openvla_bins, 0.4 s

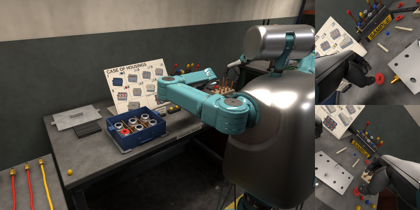R 461 -159 1221, 0 89 46, -56 -38 74, 45, tips 15 16 124, 21 77 126, 4 76 125. L 212 -16 1167, 0 89 46, 57 38 -73, 24, tips 15 -27 124, 21 -66 126, 4 -66 126. Base. Camera 1463, 0 -88 -47

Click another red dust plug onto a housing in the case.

128 128 128 128 128 128 119 128 128 128 128 128 128 128 128 128 129 130 129 128 128 128 64 128 128 128 128 128 128 128 128 128 128 128 128
